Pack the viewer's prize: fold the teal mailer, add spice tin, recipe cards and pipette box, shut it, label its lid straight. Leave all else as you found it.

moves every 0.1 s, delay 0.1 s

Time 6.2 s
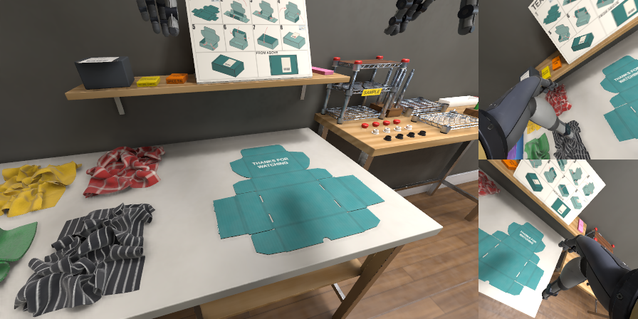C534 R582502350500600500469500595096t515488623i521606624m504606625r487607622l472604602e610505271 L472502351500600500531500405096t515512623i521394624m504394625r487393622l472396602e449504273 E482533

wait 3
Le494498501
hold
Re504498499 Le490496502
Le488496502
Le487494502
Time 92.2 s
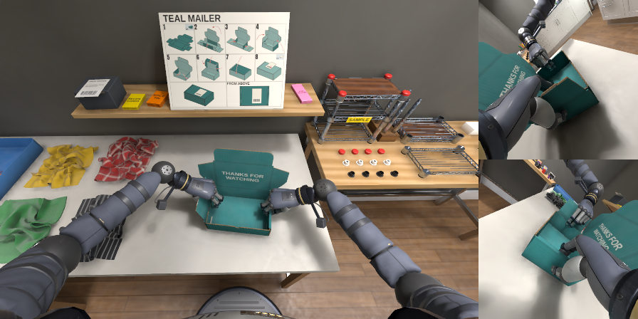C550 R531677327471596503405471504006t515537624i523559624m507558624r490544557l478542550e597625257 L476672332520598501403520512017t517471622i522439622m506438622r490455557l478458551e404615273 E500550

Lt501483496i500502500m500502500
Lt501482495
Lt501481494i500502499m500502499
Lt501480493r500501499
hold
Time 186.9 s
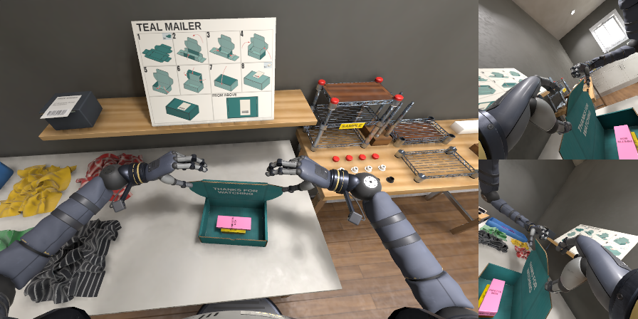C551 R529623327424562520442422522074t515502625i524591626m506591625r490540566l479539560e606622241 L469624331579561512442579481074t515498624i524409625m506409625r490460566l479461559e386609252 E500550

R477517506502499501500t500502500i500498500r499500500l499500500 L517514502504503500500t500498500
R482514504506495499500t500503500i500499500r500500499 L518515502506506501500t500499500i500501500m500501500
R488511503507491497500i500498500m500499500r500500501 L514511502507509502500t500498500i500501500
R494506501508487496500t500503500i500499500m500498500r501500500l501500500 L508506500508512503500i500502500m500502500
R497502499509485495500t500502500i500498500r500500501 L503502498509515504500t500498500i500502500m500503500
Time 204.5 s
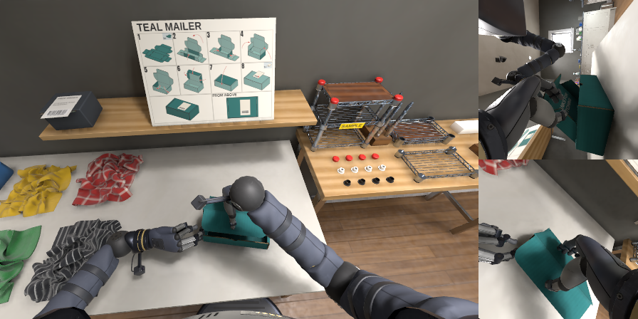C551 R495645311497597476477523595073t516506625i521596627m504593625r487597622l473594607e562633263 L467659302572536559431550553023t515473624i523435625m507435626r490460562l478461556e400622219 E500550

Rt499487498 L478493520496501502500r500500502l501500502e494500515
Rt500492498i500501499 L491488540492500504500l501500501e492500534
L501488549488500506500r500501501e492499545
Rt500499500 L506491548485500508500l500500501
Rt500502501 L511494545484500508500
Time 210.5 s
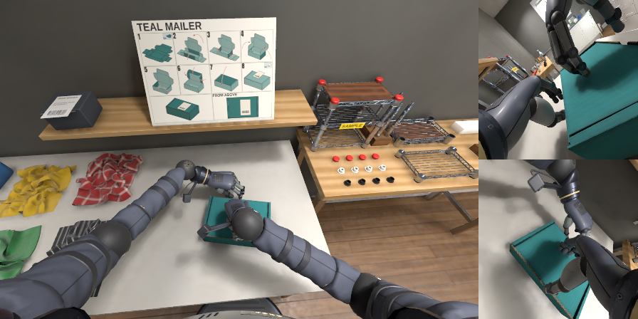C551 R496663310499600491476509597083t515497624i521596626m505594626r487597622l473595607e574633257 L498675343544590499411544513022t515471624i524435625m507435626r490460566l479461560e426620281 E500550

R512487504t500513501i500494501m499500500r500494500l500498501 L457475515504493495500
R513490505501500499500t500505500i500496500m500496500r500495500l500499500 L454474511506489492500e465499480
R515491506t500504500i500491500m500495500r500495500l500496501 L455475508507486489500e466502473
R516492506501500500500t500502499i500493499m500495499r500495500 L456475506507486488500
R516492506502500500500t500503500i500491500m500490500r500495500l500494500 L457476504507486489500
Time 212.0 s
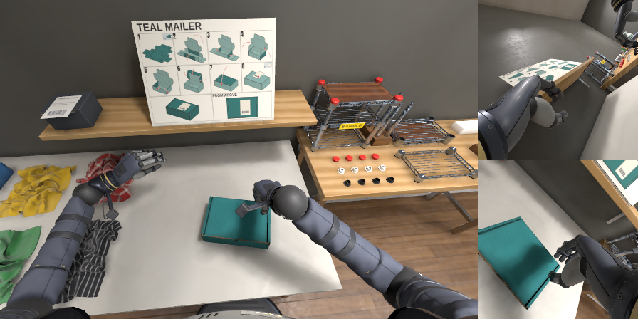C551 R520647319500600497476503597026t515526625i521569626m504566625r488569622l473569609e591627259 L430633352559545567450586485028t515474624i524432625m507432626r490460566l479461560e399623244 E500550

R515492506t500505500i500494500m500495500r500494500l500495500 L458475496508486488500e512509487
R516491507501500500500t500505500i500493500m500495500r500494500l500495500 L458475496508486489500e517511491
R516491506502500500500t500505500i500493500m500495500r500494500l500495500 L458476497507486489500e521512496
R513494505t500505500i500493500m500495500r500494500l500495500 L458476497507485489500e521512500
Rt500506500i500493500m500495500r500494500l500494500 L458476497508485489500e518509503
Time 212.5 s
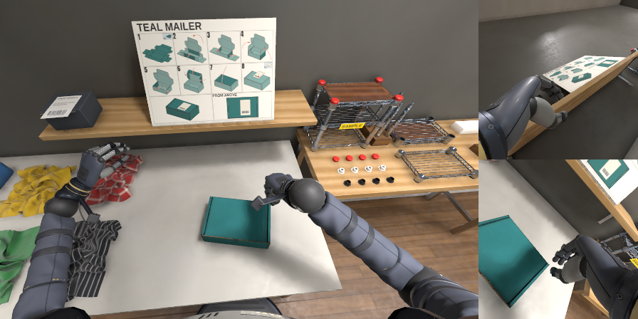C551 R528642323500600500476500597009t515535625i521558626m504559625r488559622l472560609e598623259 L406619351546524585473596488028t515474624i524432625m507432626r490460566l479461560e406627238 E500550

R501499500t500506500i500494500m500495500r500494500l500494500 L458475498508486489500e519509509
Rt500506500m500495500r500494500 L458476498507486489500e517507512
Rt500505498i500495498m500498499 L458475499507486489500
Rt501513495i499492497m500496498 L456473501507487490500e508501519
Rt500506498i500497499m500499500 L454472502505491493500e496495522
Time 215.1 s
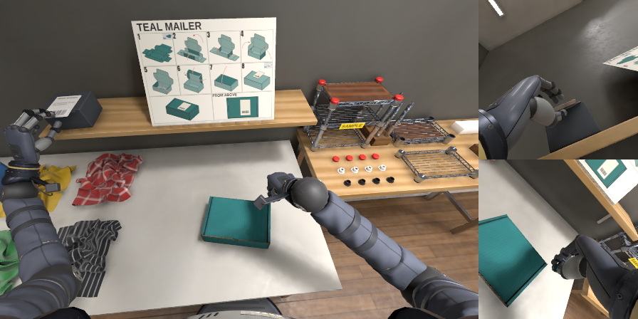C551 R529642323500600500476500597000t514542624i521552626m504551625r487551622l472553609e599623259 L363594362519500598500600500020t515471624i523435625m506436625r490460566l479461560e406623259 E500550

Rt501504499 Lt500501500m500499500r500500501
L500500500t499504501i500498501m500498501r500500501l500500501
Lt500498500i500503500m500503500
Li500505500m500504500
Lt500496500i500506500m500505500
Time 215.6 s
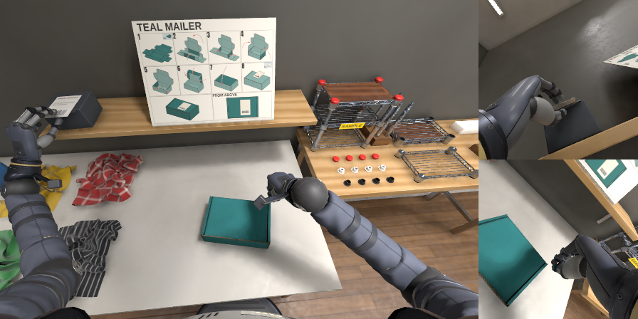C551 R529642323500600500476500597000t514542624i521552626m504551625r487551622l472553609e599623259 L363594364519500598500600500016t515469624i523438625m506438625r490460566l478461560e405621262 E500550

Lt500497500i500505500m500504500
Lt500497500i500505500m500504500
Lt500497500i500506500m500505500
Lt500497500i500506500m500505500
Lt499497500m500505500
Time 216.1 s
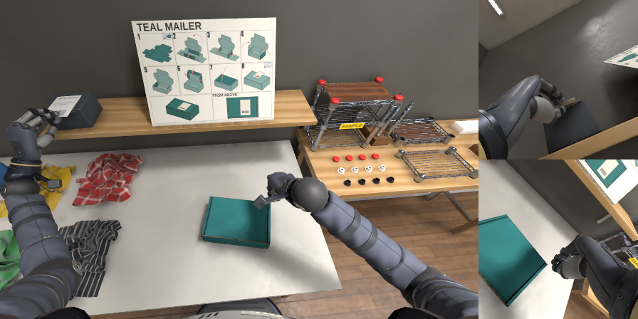C551 R529642323500600500476500597000t514542624i521552626m504551625r487551622l472553609e599623259 L363594364519500598500600500003t515464624i524446626m506445625r490460566l479461560e405621262 E500550

Lt499497500i500501499m500504500
Lt500497500m500500499
Lt500496500m500499499
hold
Lt501496499i499504499m500504499
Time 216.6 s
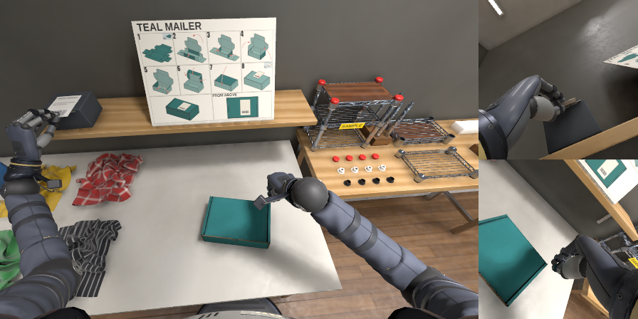C551 R529642323500600500476500597000t514542624i521552626m504551625r487551622l472553609e599623259 L363594364519500598500600500000t515460624i524446626m507445625r490460566l479461560e405621262 E500550

Lt501490496i498507497m499508497r500500497l501500498
Lt502485493i497510496m499510495
Lm499509496r500500497l501500497
Lr500500497l501500497
Li499508497r500500497
Lr500500497l500500498
Lr500500497l500500498
Ll500500498
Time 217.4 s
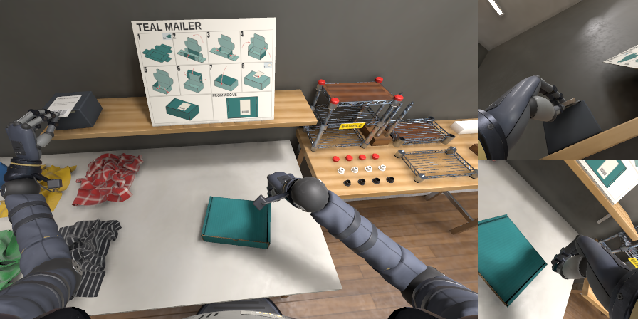C551 R529642323500600500476500597000t514542624i521552626m504551625r487551622l472553609e599623259 L363594364519500598500600500000t515458623i524448625m506447625r490460560l479461554e405621262 E500550

Lr500499497l500499498
hold
hold
L500500500499500499500m499509496r499499499l500499499
L500494501492500498500
L500487502485500498500e482497476
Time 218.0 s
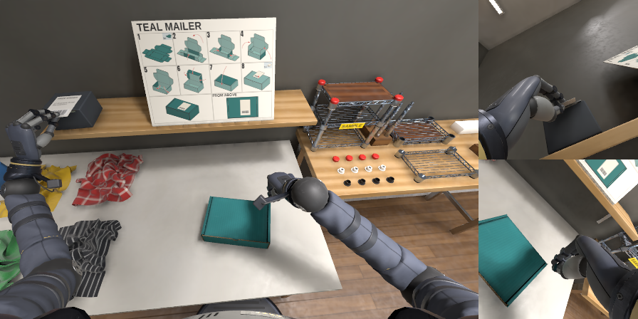C551 R529642323500600500476500597000t514542624i521552626m504551625r487551622l472553609e599623259 L363594364519501598501600498000t515458623i524448625m506448625r490459557l478460552e405621262 E500550

L499481505482500498500r500498499l500499499
L498480507481500497500
L498478508482500497500
L499476508483500497500
R500500501 L499475510486500498500t501486495m500507496
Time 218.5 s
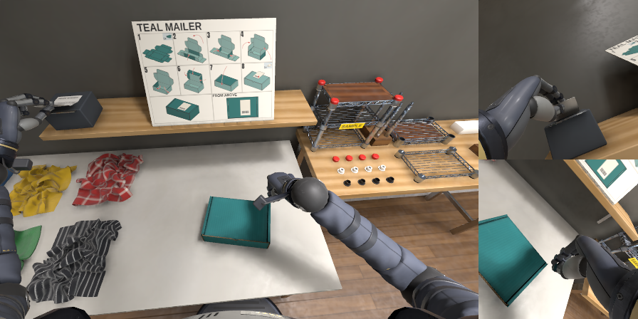C551 R529642323500600500476500597000t514542624i521552626m504551625r487551622l472553609e599623259 L363585367520533592505594466000t515458623i524447625m506449625r490457556l478458551e390615249 E500550

L499474510491500499500
L499473506497500499500
L503473500502500500500e490486498
L517478491504500501500e495495488
L532484483504501501500e498501478
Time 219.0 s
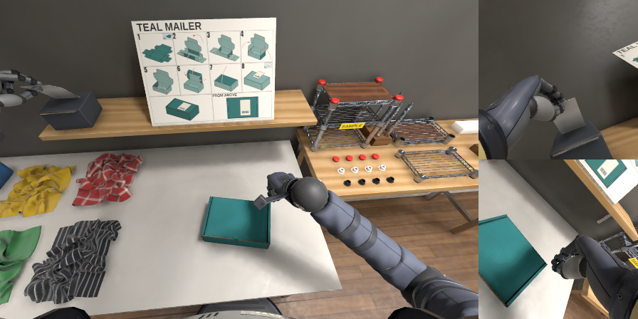C551 R529642323500600500476500597000t514542624i521552626m504551625r487551622l472553609e599623259 L363571369521540589506590458000t515458624i524448625m507448625r490457556l478458551e377599246 E500550

L543492479504502500500e501506474
L549500478504503500500e503508474
L551508479503504500500e507513476
R499498502500501500500t501503498e499499505 L549513480503504500500
R491489512500506500500e485501517 L548517480503503500500
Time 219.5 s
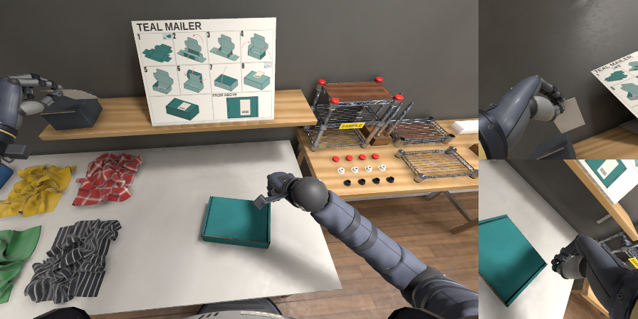C551 R529642323500600500477500597000t514542624i521552626m504551625r487551622l472553609e599622259 L388570358524535590504593463000t515458624i524448625m507448625r490457556l478458551e377602233 E500550

R484482520500510500500 L547521480502503500500
R487486515500508500500 L545524481502504500500
R495495506 L544527482502504500500
Rt501504499 L545527482502503500500e540534486
L546528481502503500500e546533485
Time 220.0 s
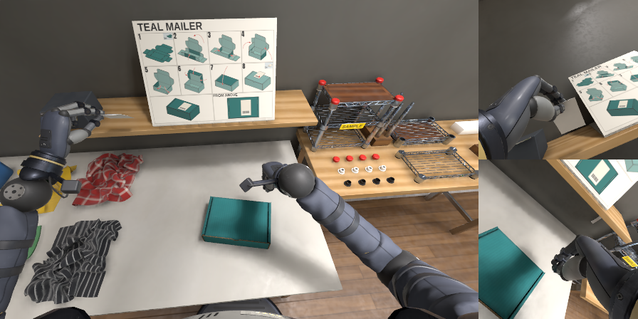C551 R525637329500600500487500599000t514542624i521551626m504551625r487551622l472553609e591624267 L413583348529531590502594467000t515458624i524448625m507448625r490457556l478458551e391615223 E500550

L544529481502503500500e554532484
L542531482502503500500e560529484
R499500500 L541532483502503500500e564524483
L541531483502503500500e565517483
L542532482502504500500e558508481
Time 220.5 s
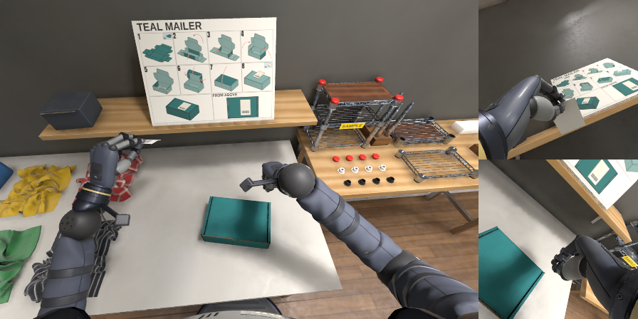C551 R524636329500600500487500599000t514542624i521551626m504551625r487551622l472553609e591624268 L436599338533527590501596471000t515458624i524448625m507448625r490457556l478458551e420631214 E500550

L542533482502504500500e544501479
L541533482502503500500e537497479
L540533483502503500500e534495481
L540533483502503500500e526494483
L541533483501503501500e516493484
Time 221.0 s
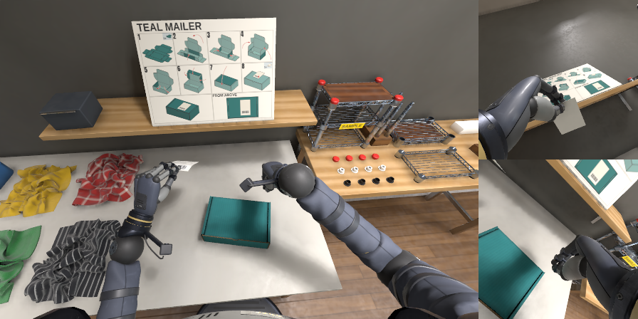C551 R524636329500600500487500599000t514542624i521551626m504551625r487551622l472553609e591624268 L458616329538523589500597475000t515458624i524448625m507448625r490457556l478458551e446632204 E500550

L542532483501503501500e509493486
L542532482502503500500e505494489
L541532482502503500500e502496492
L542531482502503500500t500486495m498509495e500498495
L543529482e499500498
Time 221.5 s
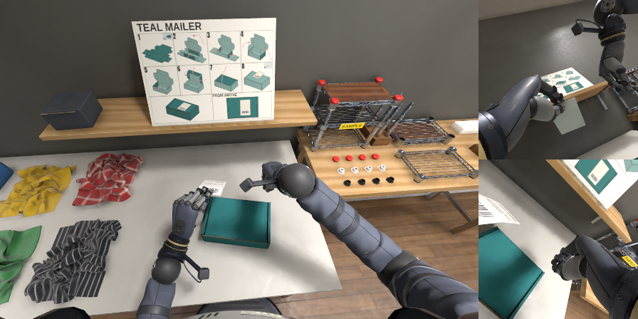C551 R524637329500600500487500599000t514542624i521551626m504551625r487551622l472553609e591624268 L481633319542521588499598478000t515458624i524448625m507448625r490457556l478458551e452629197 E500550

L544529482501502501500e499501501
L544527481e501501503
L542523482e502502504
L526514489e501502504
L509505497
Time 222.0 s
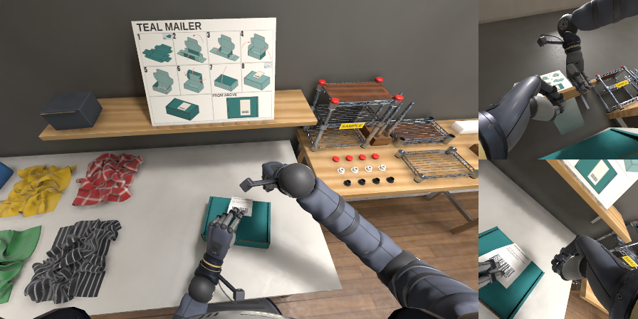C551 R524636329500600500487500599000t514542624i521551626m504551625r487551622l472553609e590623268 L503647310544519588498598479000t515458624i524448625m506448625r490457556l478458551e453629198 E500550

L500500500
L499500500
hold
hold
R492509499500501500500 L500507499498499500500e499500501
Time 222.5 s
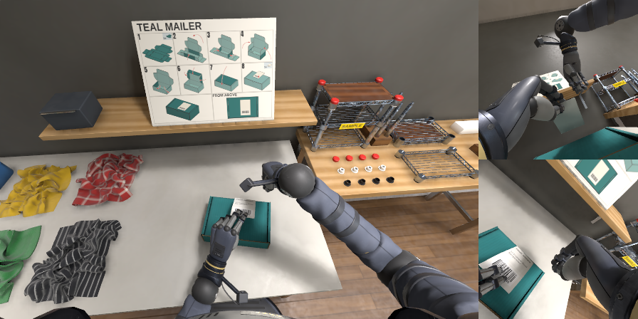C551 R524636329500600500487500599000t514542624i521551626m504551625r487551622l472553609e591624268 L504647309544520588498598479000t515458624i524448625m506448625r490457556l478458551e453629198 E500550

R483517499500502500500 L500514498496498500500
R478521499500502500500 L499516498496498500500
R478521500500502500500t501505499i499496498 L499515497496498500500
R479522500500502500500 L500514497495499500500
R480521500500502500500t501504499i500497499 L500513497494500500500
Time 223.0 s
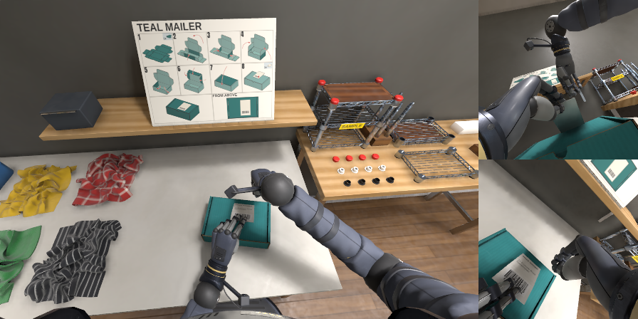C551 R515646329500600500490500599000t514542624i521551626m504551625r487551622l472553609e584627266 L504654308542525587498596473000t515458624i524448625m506448625r490457556l478458551e455629198 E500550

R481521499500502500500 L500512497492500501500
R482522499500502500500 L499512496489500501500
R487522498501502500500 L499511496488500501500
R493521498 L500510496488500502500
R498521498e502502495 L500506497492500501500
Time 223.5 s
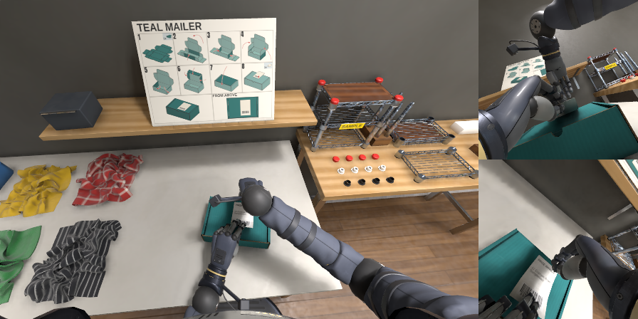C551 R506658328500600500493500600000t514542624i522552626m504551625r487551622l472553609e576630264 L504661306541541581497590456000t515458624i524448625m506448625r490457556l478458551e455627194 E500550

R500521498
R500517498
R500513499
R500510500
R500510500
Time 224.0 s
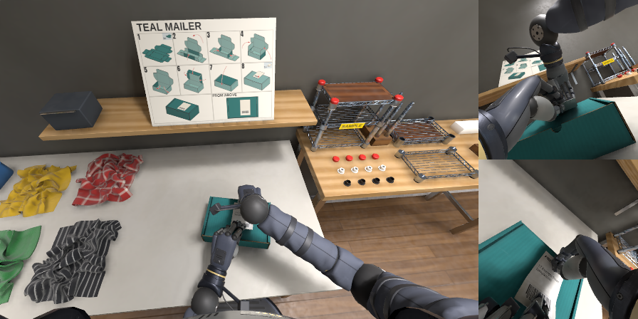C551 R506666327500600501493499600000t514542624i521551626m504551625r487551622l472553609e576631261 L503662306541545579497588452000t515459624i524448625m506448625r490457556l478458551e455626193 E500550

Rt502513495i499492497m500497499
Rt504524489i498487494m500495497
Rt504528487i498485493m500494497
hold
R502509498498500499500 Lt500489496i498505498m500507496
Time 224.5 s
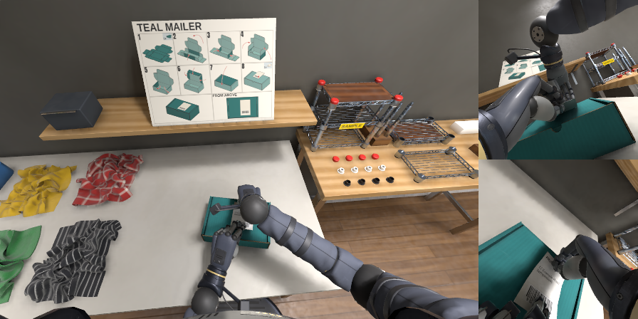C551 R506666328499600502494498600000t512545623i521549625m503551624r487551622l472553609e576631261 L504662306541545579497588452000t515459624i524448625m506448625r490457556l478458551e455626193 E500550

Lt500496499i499502500m500502499
Lt500501500i500499500m500499500
Lt500502500i501498500m500498500
Lt500502500i501498500m500498500
Li500498500
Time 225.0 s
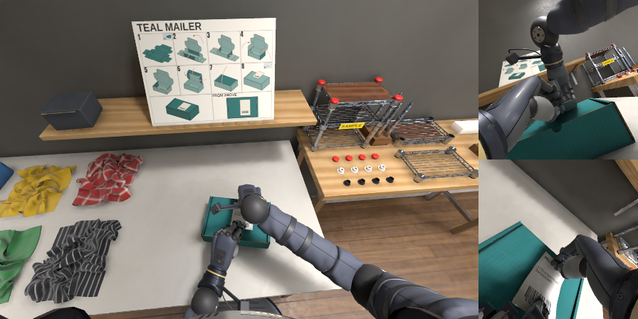C550 R506666329499600501494499600000t513547622i522548625m503551624r487551622l472553609e576631261 L503662306541545579497588452000t514461624i524447625m506447625r490457556l478458551e455626193 E500550

L500500501t500503500i500497500m500497500
Rt505520491i497489495m501495498 Lt500503500
Rt503511495i498494497m501498499 Lt500503500
Rt502502498i500498499m501500500
Rt502499500i502500501m500501501 Lt500504500i500497500m500496500r500501501l500501501
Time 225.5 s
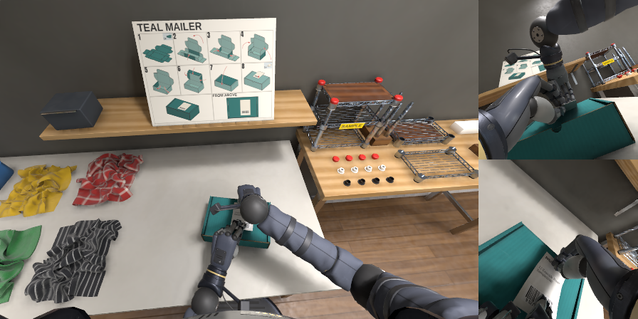C550 R506666328499600501493499600000t512545623i521549625m504551624r487551622l472553609e576631262 L504662306541545579497588452006t514464624i524443625m506444625r490457556l478458551e455626193 E500550

Lt501504500r500501502
Rt503511496i500496499m500499500 Lt501504500i500497500r500502506l501502505
Rt504521490i499491496m500496498 Lt502503500r500501504l501501504
Rt505525487i498488494m501494497 L500500500t501503500i500498500m500499500
Rt505524488 Lt501502500r500502503l501501503
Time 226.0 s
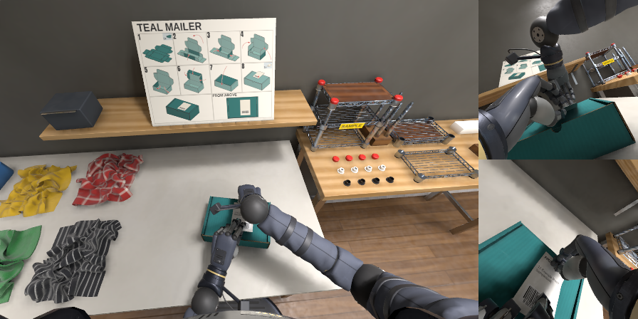C550 R506666328499600501494499600000t513546622i523546624m503551624r487551622l472553609e576631261 L503662306541545579497588452014t515470624i524440625m506440625r490459561l478460555e455626193 E500550

Rt504521490i496492496 L500500499r500502504
Rt504518491 L500500497499500500500t502500500l501501503
L499499494t502499500r500500502l500500502e495498495
Ri497491496 L499498488498500500500t502498500r500499501
L498497483r500499501
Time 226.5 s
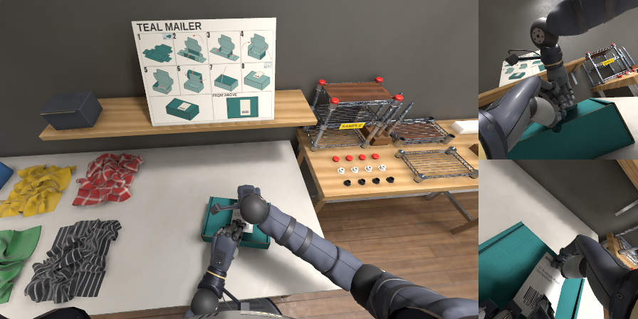C551 R505667328499600501493499600000t514551621i522544623m504551623r487551622l472553609e576631261 L503662305541546579497587452017t514471624i524439625m506439625r490461565l479461559e455626192 E500550

Rt503511495i499497499m500497500 L498496480498501501500t503497500
Rt501503499i499501501m500499501 L495497483497501501500t500497500
Rt500495501i500505502m499501502 L487496493497503499500t499498500
R502507500t500495501m500502502 L479493500496505497500m500499500e476498496
R502499493t499496500i501504501 L474492504496506496500e471499498
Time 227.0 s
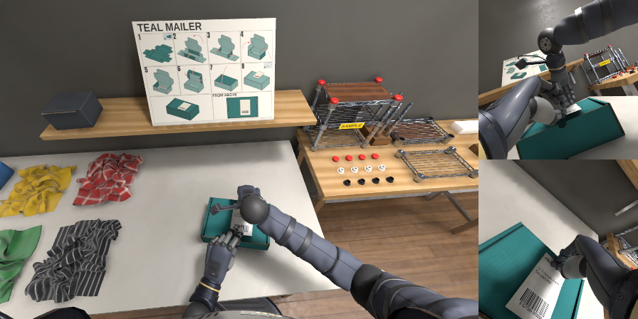C550 R505667328499600501493499600000t513549621i522546624m503550624r487551622l472553609e576631262 L499660297544549576495585448014t515468624i524439625m506439625r490460566l479461559e450622185 E500550

R501492485m499503502 L472491505496506496500t500503500i500497500m500497500e470499500
R499490479t499496501i502503501 L471488508496505497500e470499503
R497493477 L470486510496504498500t500504500i500496500m500496500e471499504
R498503483t499496500 L469485512496504498500t500503500i500497500m500497500e471499506
R499511492i502504501 L468485513496503497500t500504500i500496500m500496500e470498507
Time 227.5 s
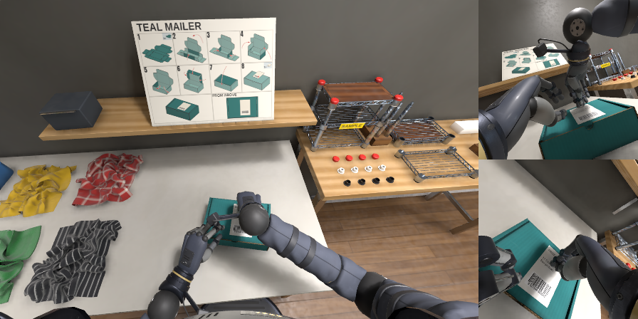C551 R505664319500600500493500600000t513548620i523546624m503552625r487551622l472553609e577632257 L485654300553552567494581442021t515471624i524435625m506435625r490460566l479461559e434621185 E500550

R500513498 L468485513496503497500t500504500i500496500m500496500e470497509
R500511500t498496501 L469486513496504498500e470497510
L469486513497504498500t500504500i500496500m500496500e470496511
R499504497i502506502 L468486513497503498500t500504500e470495512
R499496494m499503502 L468486514496503498500t500505500i500495500m500495500e471494512
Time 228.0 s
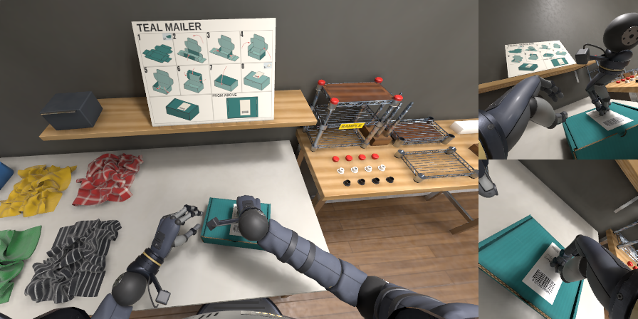C550 R505667318500600501494499600000t512546620i523545624m503551624r487551622l472553609e577633256 L468646307560554559494577437032t515476624i524430625m506429625r490460566l479461559e418620191 E500550

R499489490t499497501 L471486513496504498500e475494511
R498489484 L482491507e485496507
R498494478t500499500 Le496498502
R499503481t502509497i500498499m501496499
R499511489t504519492i499492497m502493497
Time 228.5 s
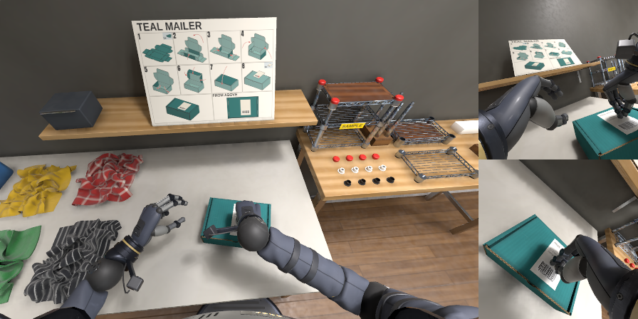C551 R504663310500600500493500600000t511544620i524548625m502554626r487551622l472553609e578634252 L458641310564555554492575434040t515480624i524426625m506425625r490460566l479461559e407617195 E500550

R500515496t504522490i498490496m502492496
R500513499t503512495i499497499m501495497
R500510500t501502499i499503501m501497499
Rt499494502i500506502m501500501
R500508498t499494502 L500500501
